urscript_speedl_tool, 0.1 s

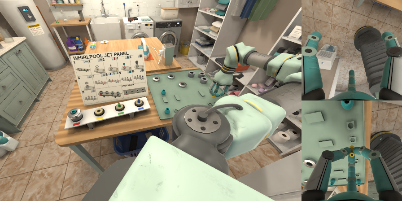R 381 461 518, 0 100 0, -42 0 -91, 7, tips 0 -11 146, 10 6 146, -10 6 146. L -442 298 76, 0 100 0, 51 0 86, 142, tips 0 82 147, 71 -41 147, -71 -41 147. Base. Head -59 45. Camera 560, 0 71 71, 100 0 0

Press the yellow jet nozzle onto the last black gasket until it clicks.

speedl(in_tool([-0.187, 0.126, -0.040, 0.00, 0.00, 0.00]), a=5) # right
rq_move(255) # right
set_thumb([0.000, 0.000, 0.000]) # right
set_index([0.000, 0.000, 0.000]) # right
set_middle([0.000, 0.000, 0.000]) # right
speedl(in_tool([0.000, 0.000, 0.000, 0.00, 0.00, 0.00]), a=5) # left
rq_move(0) # left
set_thumb([0.000, 0.000, 0.000]) # left
set_index([0.000, 0.000, 0.000]) # left
set_middle([0.000, 0.000, 0.000]) # left
set_base([0.000, 0.000, 0.00])
set_head([0.00, 0.00])
